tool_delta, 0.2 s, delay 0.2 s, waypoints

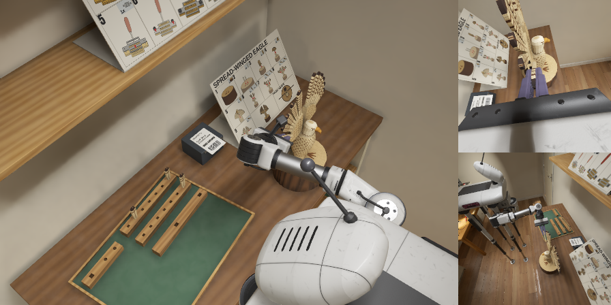R 156 1038 898, 49 57 66, 81 -2 -59, 6. Base. Camera 2209, -1 78 63, 100 1 0

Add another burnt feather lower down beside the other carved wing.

R500497500500500500494 B500500500
